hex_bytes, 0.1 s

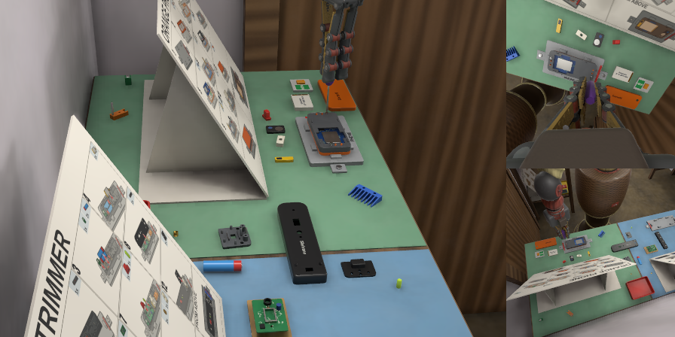R 142 502 1123, 1 100 -1, -45 1 89, 14. Base. Camera 1418, 1 53 85, 100 -2 0

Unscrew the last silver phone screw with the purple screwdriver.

7FF8007CE7FC80383FF62800800800
